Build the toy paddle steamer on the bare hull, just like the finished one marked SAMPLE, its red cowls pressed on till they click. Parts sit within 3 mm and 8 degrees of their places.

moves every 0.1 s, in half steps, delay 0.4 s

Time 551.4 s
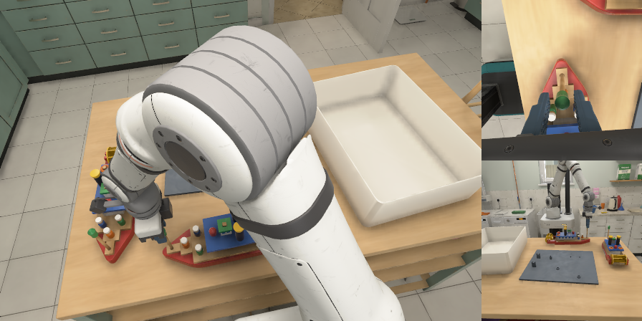C553 R446665324500600500480500598030e497537289

R511416494500500500540
R515414490500500500540
R517426489500500500540
R515448490500500500540
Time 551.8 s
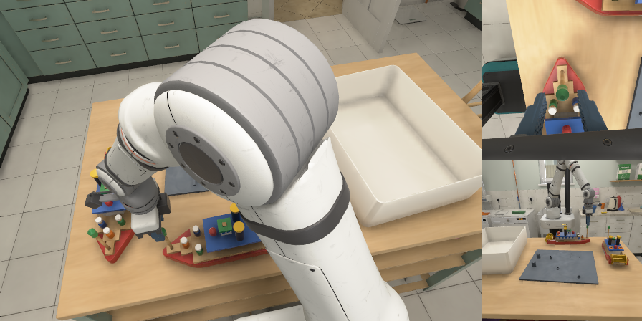C553 R446658324499600500480500598043e500535286

R509470492499500498536
hold
hold
hold
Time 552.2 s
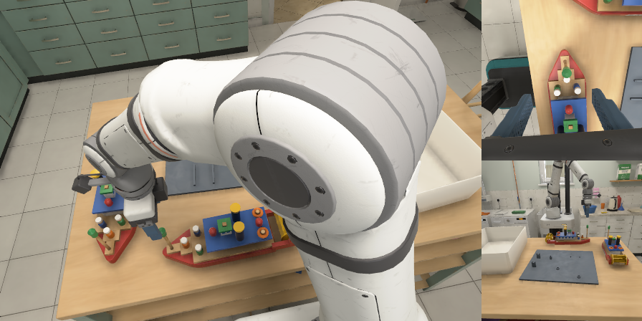C553 R449643323499600500480500598074e510530279

hold
hold
hold
hold
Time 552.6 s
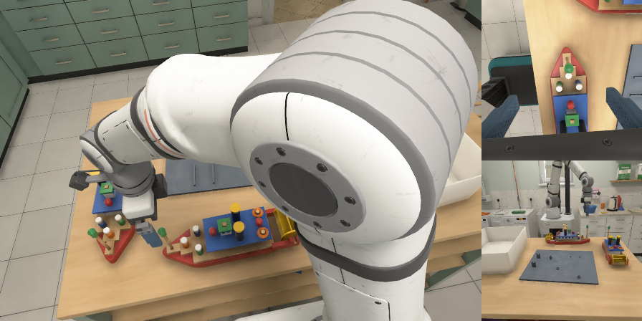C553 R450639322500600500480500598110e513528277

hold
hold
hold
hold
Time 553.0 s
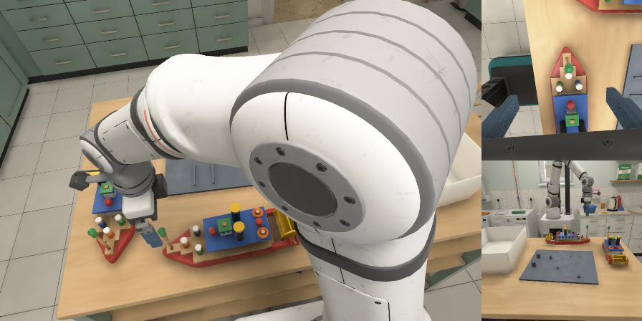C553 R450639322500600500480500598110e513528277

hold
hold
hold
hold
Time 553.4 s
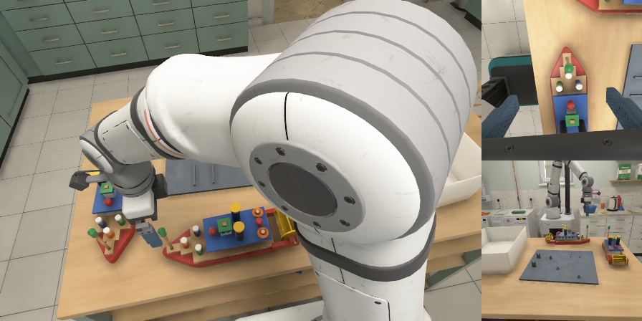C553 R450639322500600500480500598110e513528277

done
